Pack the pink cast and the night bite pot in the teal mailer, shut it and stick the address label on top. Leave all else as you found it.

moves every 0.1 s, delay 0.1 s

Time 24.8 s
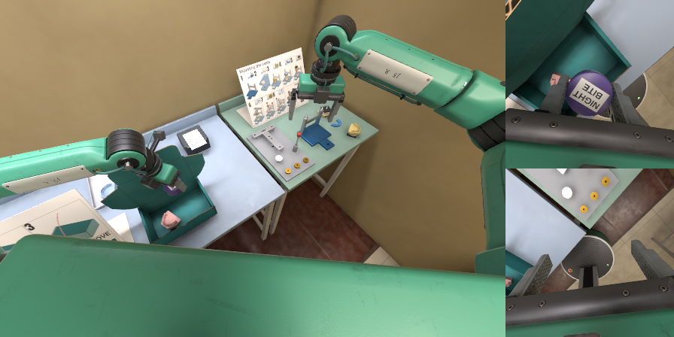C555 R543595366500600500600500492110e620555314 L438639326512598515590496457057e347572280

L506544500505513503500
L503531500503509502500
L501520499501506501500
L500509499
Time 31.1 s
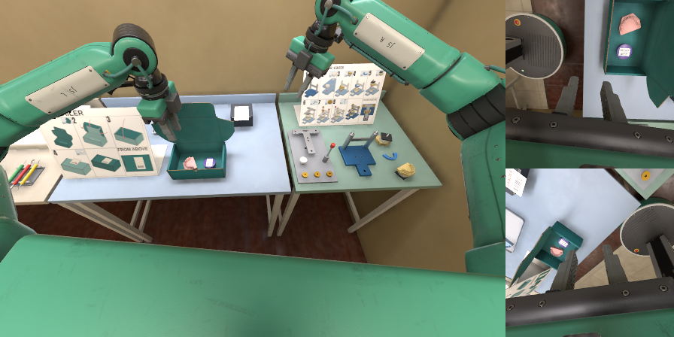C555 R529581380474597502574521436035e611553320 L443593347500600500508500600032e362561308

B493469538
B495479526
B497489514
hold
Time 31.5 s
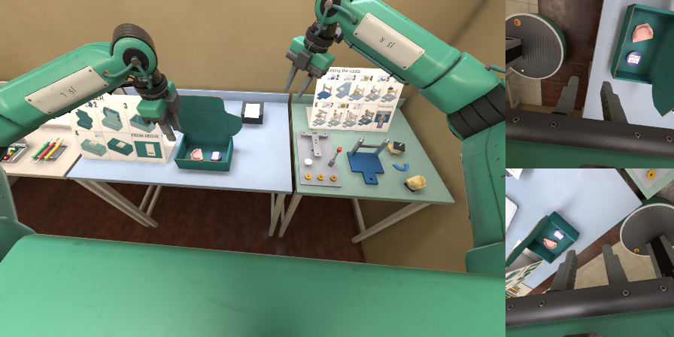C555 R529581380474597502574521436035e610553320 L443592347500600500508500600032e362561308

hold
hold
hold
hold
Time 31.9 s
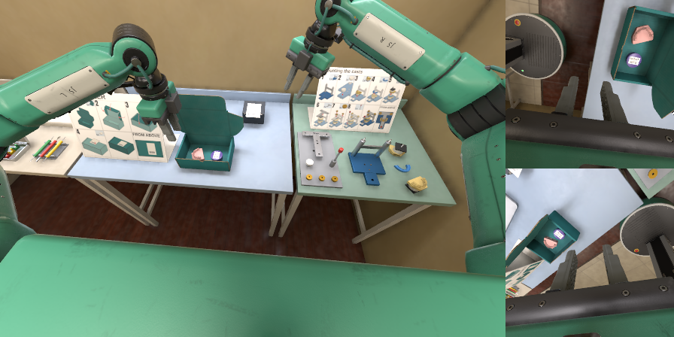C555 R529581380475597502574521436035e611553319 L443593347500600500508500600032e363561307

hold
hold
hold
hold
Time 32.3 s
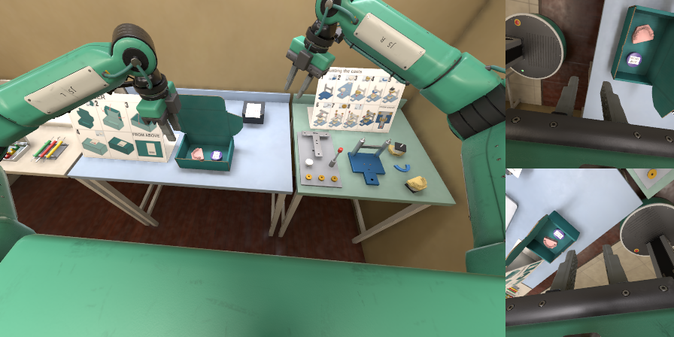C555 R529581380474597502574521436035e611553319 L443592347500600500508500600032e363561308

R501500498 L501500499
R501504498e498506501 L501504498e501506501
R501509499e498511501 L501509498e501511501
R501514499e498515501 L500514499e501515501
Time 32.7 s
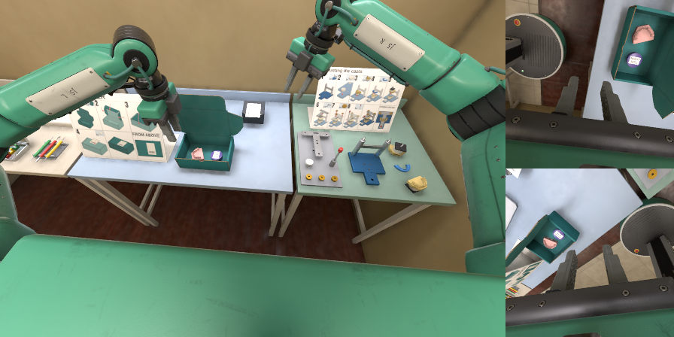C555 R529582380474597502574521436035e611554320 L443593347500600500508500600032e363561308

R501519499e498518501 L500518499e501518501
R500521499e499520501 L501521499e501520501
R500519498e498520501 L501520498e501520501
R501517498e498519501 L501517498e502519502
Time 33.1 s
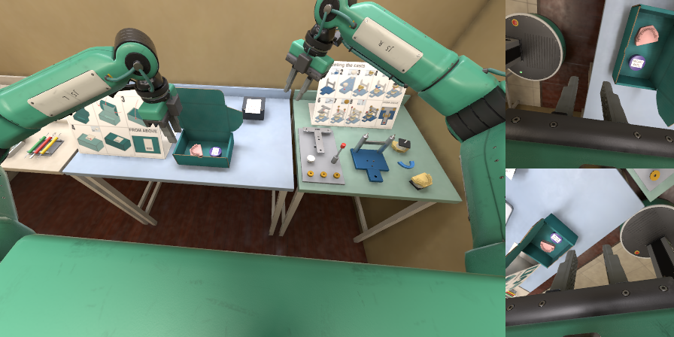C555 R529583380474597502574521436035e611554319 L443595347500600500508500600032e362562307

R501517498e498519501 L501517499e501519502
R501520499e498522501 L501520499e501521502
R501523499e498524501 L500522499e501524501
R501521499e498522501 L500520499e501523501
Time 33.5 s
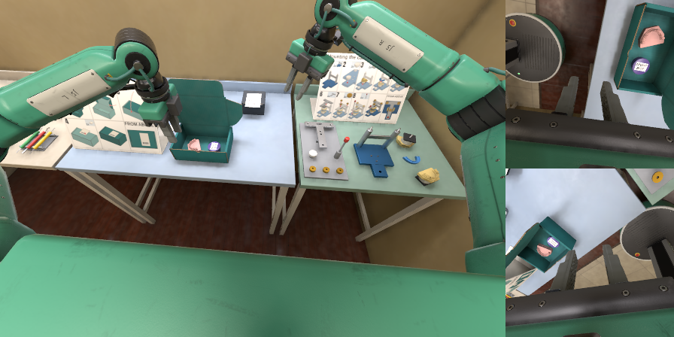C555 R529583380474597502574521436035e611554319 L443594347500600500508500600032e362561307

R501519499e498521501 L501519499e502522502
R501519498e498521501 L501519498e501521502
R500520498e498522501 L501520498e502521502
R500520499e498522501 L500521499e501522501
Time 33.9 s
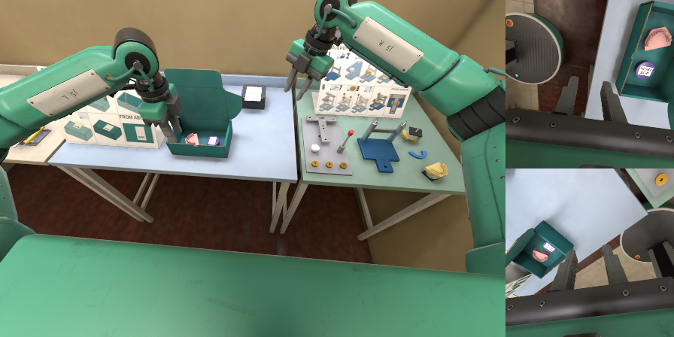C555 R529583380475597502574521436035e611554319 L443594347500600500508500600032e362561307

R501522499e498523501 L500522499e501523501
R501522499e498523501 L501521499e501523501
R501518498e498520501 L501518499e502520502
R500517498e498519501 L501517499e501519502
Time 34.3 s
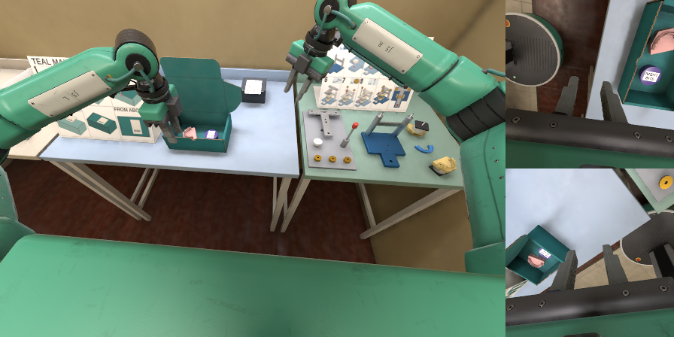C555 R529583380474597502574521436035e611553319 L443594347500600500508500600032e362560307

R501519499e498521501 L500519498e501522501
R501518499e498521501 L500518499e501521501
R500517499e498519501 L501518499e501519502
R500521498e498521501 L501520499e501521502
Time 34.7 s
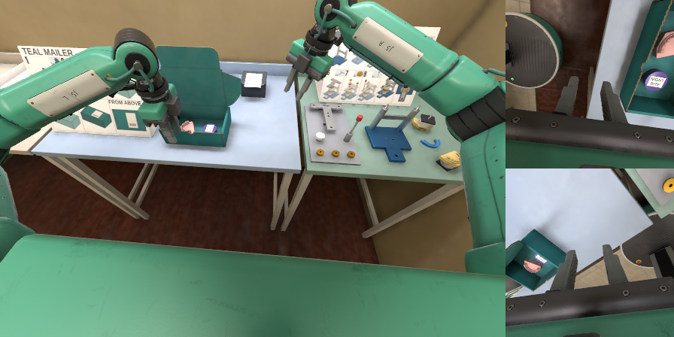C555 R529583380474597502574521436035e611554320 L443594347500600500508500600032e362561307

R501522499e498523501 L501521499e502524502
R501520499e498523501 L501520499e501522501
R501517499e498519501 L501517499e502518502
R500515498e498518501 L500516499e501518501
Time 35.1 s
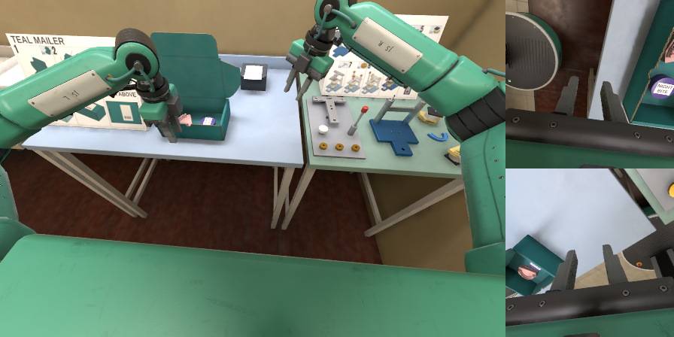C555 R529583380474597502574521436035e611554320 L443594347500600500508500600032e363561308

R501514498e498517501 L500514498e501518501
R500511499e498514501 L500510498e501515502
Re498508501 L501505499e501509502
hold
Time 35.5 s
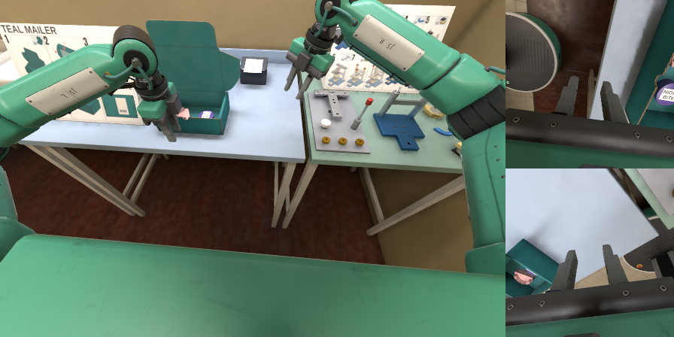C555 R529581380475597502574521436035e611553320 L443592347500600500508500600032e363560308

hold
R501501498
hold
hold
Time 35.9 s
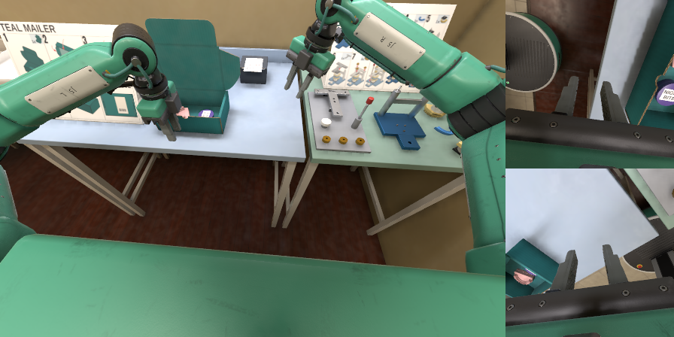C555 R529581380475597502574521436035e611553320 L443592347500600500508500600032e363561308

L500499504
L500497509
L500494518501500501500e505490507
L499491528e509486511
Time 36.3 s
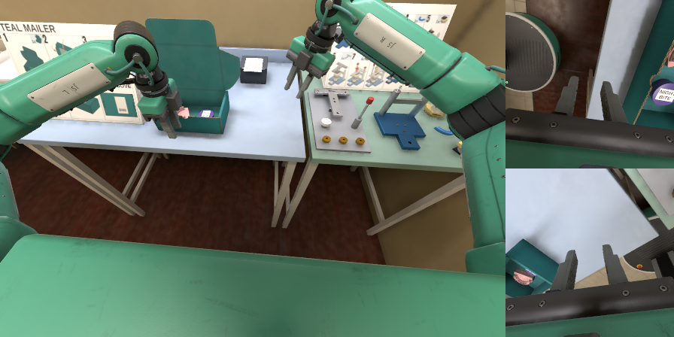C555 R529582380475597502574521436035e611553320 L443592352500600500508500600032e364559310

L498491537500499501500e514490515
L497494543
L498499540
L499504533501500499500
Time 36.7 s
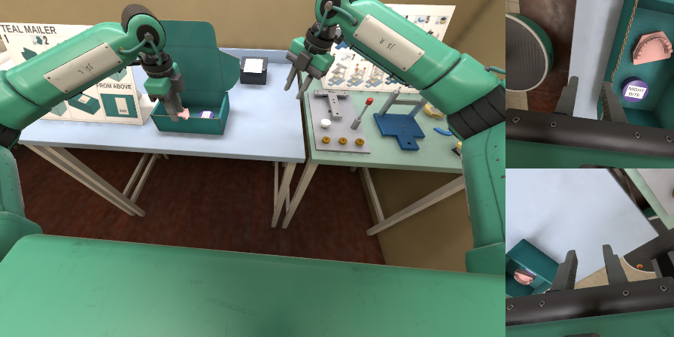C555 R529582380474597502574521436035e611553320 L442590370499600500507501600032e370557315

L500506521
L499506511
L500504503
L501501500
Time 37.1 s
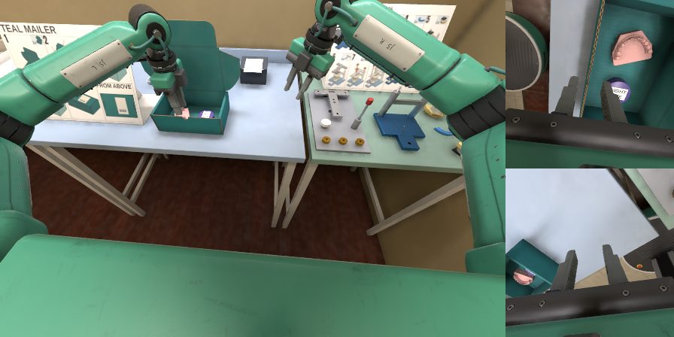C555 R529582380474597502574521436035e611553320 L441593375500600500507500600032e372558317

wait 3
R500499499
L500499498
hold
hold
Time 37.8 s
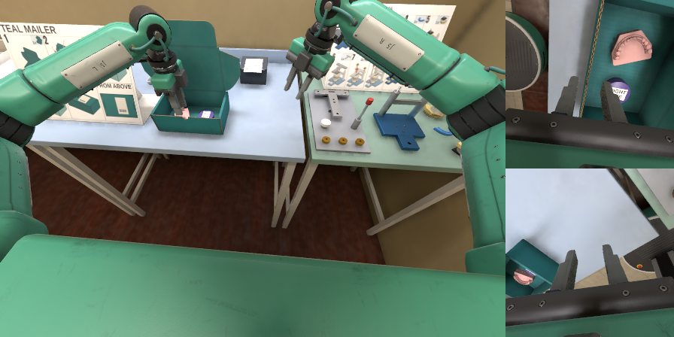C555 R529582380474597502574521436035e611553320 L441593375500600500508500600032e372558317

hold
L500505500
L500512500
L500522500
L501529499500501500500
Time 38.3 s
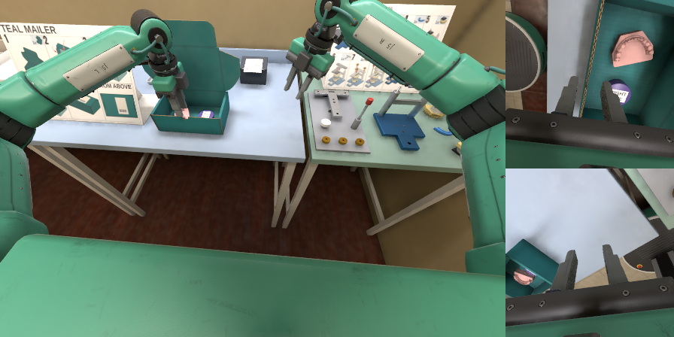C555 R529582380474597502574521436035e611553320 L441598376500600501507500600032e371560317

L501526498
L500517499500500500500
L500507499
hold
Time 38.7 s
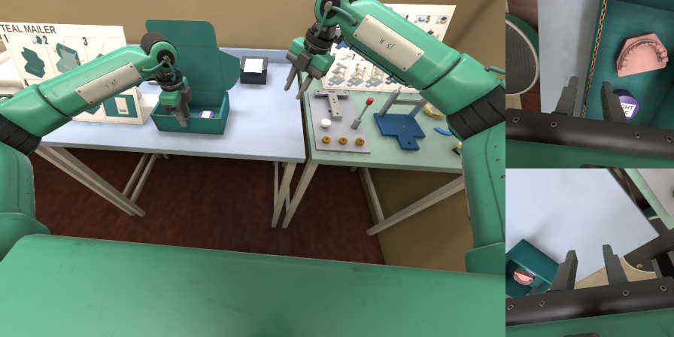C555 R529582380474597502574521436035e611553320 L441606376500600500508500600032e371564316

hold
L501499499500500500468
hold
hold
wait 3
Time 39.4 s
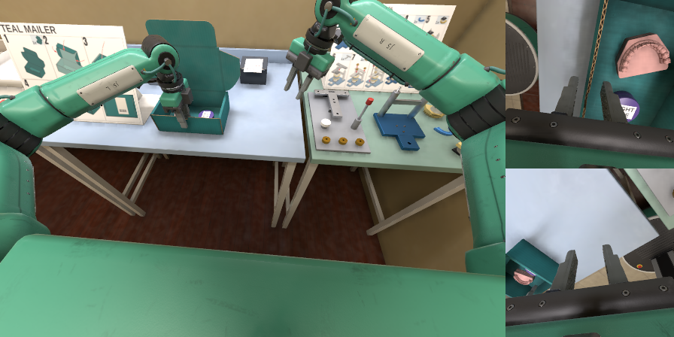C555 R529582380474597502574521436035e611553320 L441606376500600500508500600026e371564316

hold
hold
L501499499
L506499498
L512499498
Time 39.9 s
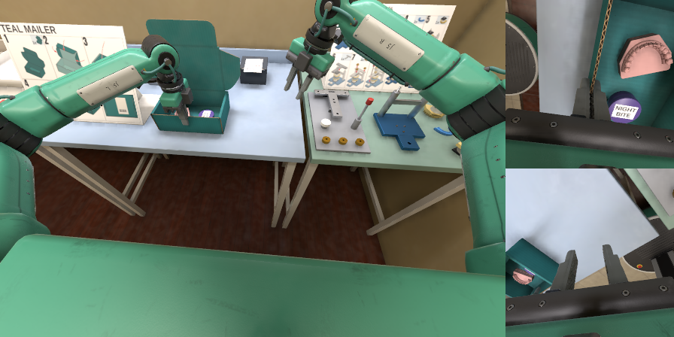C555 R529582380475597502574521436035e611553320 L441606376500600500508500600003e372564316

L520499497
L525499497
L527499497
L527499497
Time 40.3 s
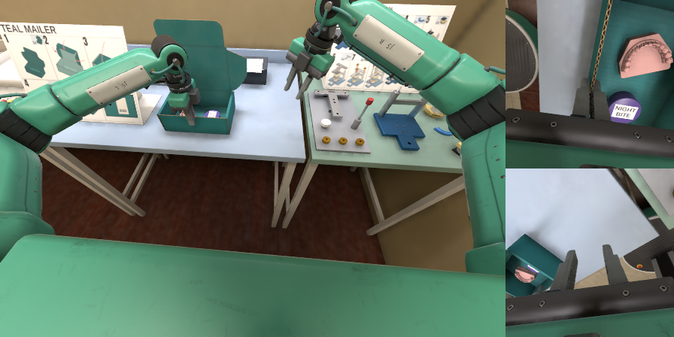C555 R529582380475597502574521436035e611553320 L451606375500600500508500600003e377565321

L527499496
L526499496
L521499497
L515499498
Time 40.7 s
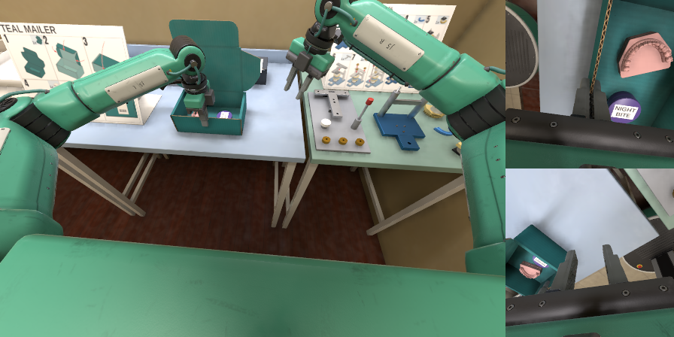C555 R529582380475597502574521436035e611553320 L461606374500600500508500600003e384565326

L508499498
L503499499500500500527
hold
hold
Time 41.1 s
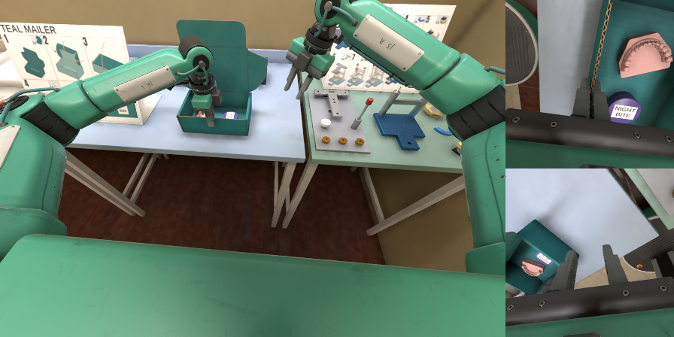C555 R529582380474597502574521436035e611553320 L464606374500600500507500600017e385565326

hold
hold
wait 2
R499498501500501501500 L500493499e501494502
R498497503499502502500 L500485499
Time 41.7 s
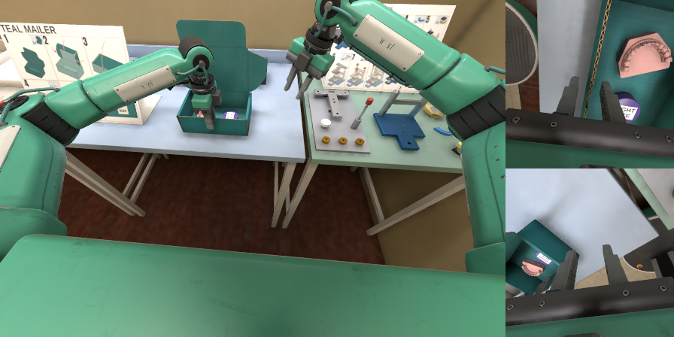C555 R529582380474597502574521436035e611554320 L463606374500600500508500600030e385564327

R496495505495504504500 L500474499
R495492506492505507500 L500465500500501499500
R494490507488506511500 L494461505500501496500
R494488507484507513503 L487461512499501493503
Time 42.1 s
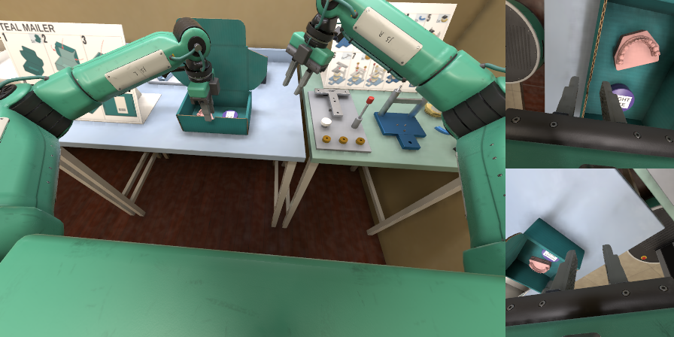C555 R527579383467594495568521430035e607554322 L463594374501600500509500600030e385557327

R493486508481509514500 L479460519498501490500
R491483512479512513504 L473458525498502488505
R490482518480516511500 L469458527497502486500
R488482523484520507500 L469459527497502486504
